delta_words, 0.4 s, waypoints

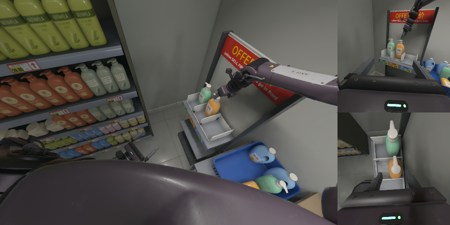R 329 544 482, -7 94 34, 95 -5 32, 64. L -102 586 206, 73 0 68, 68 0 -73, 110. Base. Camera 1020, 0 84 55, 100 0 0

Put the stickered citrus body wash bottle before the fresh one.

R left 1 up 3 near 1 tipaway 0 L away 1 B500500500
